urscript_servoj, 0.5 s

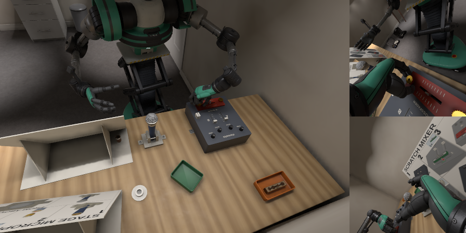R joints -37 26 32 127 142 -32 -4, 393 -299 212, 45 88 16, 89 -46 0, 96, tips 15 -12 123, 21 106 124, 4 106 125, -13 107 122, -28 104 102. L joints 81 32 -75 75 110 -90 -90, 494 85 101, 1 0 -100, 66 75 1, 33, tips 16 -23 124, 24 -71 125, 6 -71 125, -10 -40 61, -22 -40 55. Torso joints 219. Base. Camera 979 -385 744, -54 37 -76, 48 87 8
servoj([-0.6431, 0.4563, 0.5612, 2.2230, 2.4705, -0.5624, -0.0625]) # right
rq_move(0) # right
set_thumb([0.015, -0.012, 0.123]) # right
set_index([0.021, 0.106, 0.124]) # right
set_middle([0.004, 0.106, 0.125]) # right
set_ring([-0.013, 0.107, 0.122]) # right
set_little([-0.028, 0.104, 0.102]) # right
servoj([1.4090, 0.5503, -1.3134, 1.3099, 1.9278, -1.5736, -1.5623]) # left
rq_move(168) # left
set_thumb([0.016, -0.023, 0.124]) # left
set_index([0.024, -0.071, 0.125]) # left
set_middle([0.006, -0.071, 0.125]) # left
set_ring([-0.010, -0.040, 0.061]) # left
set_little([-0.022, -0.040, 0.055]) # left
set_torso([0.219])
set_base([0.000, 0.000, 0.0000])

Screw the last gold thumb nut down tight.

servoj([-0.6434, 0.4574, 0.5621, 2.2243, 2.4707, -0.5607, -0.0611]) # right
servoj([1.3473, 0.8959, -1.3407, 1.8386, 1.5392, -0.9427, -0.3599]) # left
set_thumb([0.015, -0.023, 0.124]) # left
set_ring([-0.010, -0.040, 0.064]) # left
set_little([-0.021, -0.039, 0.058]) # left
set_base([0.000, 0.000, 0.0004])
